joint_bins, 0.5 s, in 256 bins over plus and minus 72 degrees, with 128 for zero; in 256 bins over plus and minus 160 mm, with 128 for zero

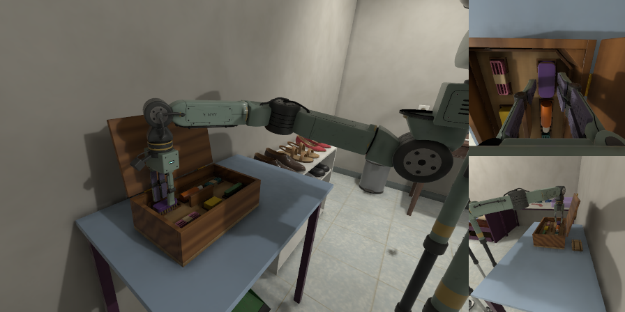R joints -7 100 -94 56 -80 92 -29, 766 386 106, 0 0 -100, 100 4 0, 38. Torso joints 615. Base. Camera 263 697 456, 58 -73 -36, -77 -63 3

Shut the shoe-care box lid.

136 143 133 134 127 131 127 98 128 128 128 128
